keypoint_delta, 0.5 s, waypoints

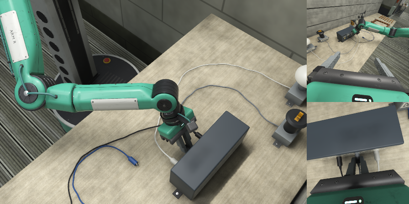R 91 872 394, 32 89 -31, -68 -1 -73, 14. L 125 585 907, -18 50 -85, -98 -3 19, 110. Camera 932, -1 84 54, 100 1 0

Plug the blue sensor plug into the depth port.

R500500501512499512488499486 L500500500499500500499500500
